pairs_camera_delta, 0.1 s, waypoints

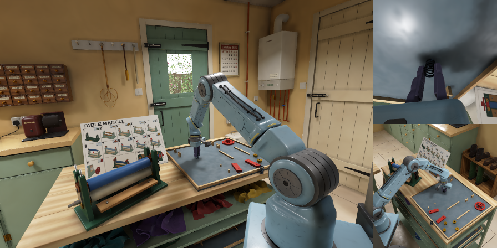R 57 177 1008, 6 98 21, -60 20 -78, 18. Base. Camera 1291, -6 -98 -21

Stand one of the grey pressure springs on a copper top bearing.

position x=-11 y=-39 z=-18 rotation rx=+0.1 ry=+0.4 rz=+0.1 grip=-18 | base forward=+0 left=+0 turn_left=+0.0
